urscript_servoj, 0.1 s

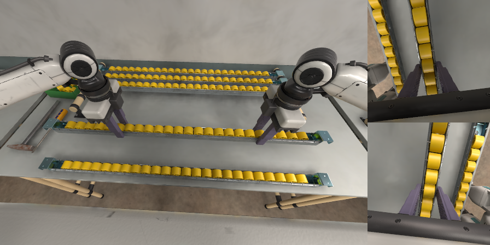R joints 67 55 -69 115 80 -97 -33, 409 -243 94, -1 0 -100, -100 1 1, 40. L joints 69 54 -71 114 80 -97 -32, 413 237 94, -1 0 -100, 100 -1 -1, 40. Torso joints 384. Base. Head 3 54. Camera 145 4 523, 58 3 -81, 5 -100 0
servoj([1.1743, 0.9543, -1.2098, 2.0031, 1.3883, -1.6954, -0.5683]) # right
rq_move(176) # right
servoj([1.2032, 0.9339, -1.2427, 1.9901, 1.3916, -1.6885, -0.5668]) # left
rq_move(176) # left
set_torso([0.384])
set_base([0.000, 0.000, 0.0000])
set_head([0.0497, 0.9489])

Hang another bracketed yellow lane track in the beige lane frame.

servoj([1.2357, 0.8544, -1.2027, 1.8035, 1.3847, -1.7234, -0.6702]) # right
rq_move(197) # right
servoj([1.2769, 0.8417, -1.2554, 1.7937, 1.3984, -1.7047, -0.6689]) # left
rq_move(197) # left
set_base([0.000, 0.000, 0.0001])
set_head([0.0515, 0.9486])
